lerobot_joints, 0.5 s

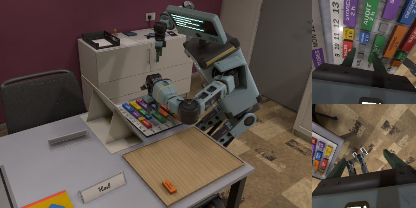R joints 33 125 10 136 123 -72 64, 335 -332 229, 0 1 -100, -35 -94 -1, 110. L joints 104 39 -76 114 79 -98 6, 460 153 72, -1 -1 -100, -92 -40 1, 48. Torso joints 336. Base. Camera 742 1550 945, -18 -85 -50, -98 19 4
{"right_j1.pos": 33.0, "right_j2.pos": 125.0, "right_j3.pos": 10.1, "right_j4.pos": 135.8, "right_j5.pos": 123.3, "right_j6.pos": -72.4, "right_j7.pos": 63.7, "right_grip.pos": 100, "left_j1.pos": 104.4, "left_j2.pos": 38.7, "left_j3.pos": -75.7, "left_j4.pos": 114.1, "left_j5.pos": 79.2, "left_j6.pos": -98.1, "left_j7.pos": 6.3, "left_grip.pos": 44, "t1.pos": 335.7, "forward.pos": 0.0, "left.pos": 0.0, "turn_left.pos": 0.0}

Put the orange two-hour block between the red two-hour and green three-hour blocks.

{"right_j1.pos": 33.0, "right_j2.pos": 125.1, "right_j3.pos": 10.2, "right_j4.pos": 135.8, "right_j5.pos": 123.3, "right_j6.pos": -72.4, "right_j7.pos": 63.7, "right_grip.pos": 100, "left_j1.pos": 102.6, "left_j2.pos": 58.4, "left_j3.pos": -73.2, "left_j4.pos": 116.4, "left_j5.pos": 81.6, "left_j6.pos": -95.0, "left_j7.pos": -11.0, "left_grip.pos": 44, "t1.pos": 335.7, "forward.pos": 0.0, "left.pos": 0.0, "turn_left.pos": 0.0}
